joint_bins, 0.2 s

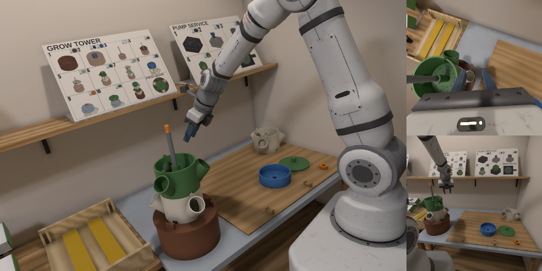R joints 1 16 114 32 22 133, 627 38 348, 51 19 -84, 33 -94 -1, 36. Torso joints 539. Camera -108 612 698, 71 -61 -36, -69 -71 -16

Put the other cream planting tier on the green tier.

148 139 124 150 124 99 85 128
